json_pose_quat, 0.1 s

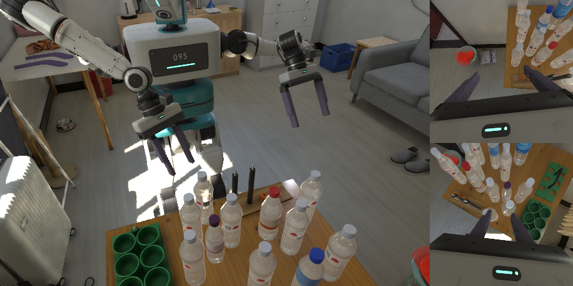R 474 -96 983, 38 24 -89, 37 -93 -9, 56. L 432 362 1009, 57 10 -82, 17 -98 0, 128. Base. Camera 1029 -178 1496, -74 25 -62, 33 94 -2
{"right": {"position": [0.474, -0.096, 0.983], "rotation": [0.087, -0.957, -0.172, -0.216], "gripper": 0.056}, "left": {"position": [0.432, 0.362, 1.009], "rotation": [0.026, -0.949, -0.083, -0.302], "gripper": 0.128}, "base": [0.000, 0.000, 0.000]}

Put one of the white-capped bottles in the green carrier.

{"right": {"position": [0.492, -0.108, 0.987], "rotation": [0.042, -0.958, -0.143, -0.244]}, "left": {"position": [0.432, 0.362, 1.010]}}
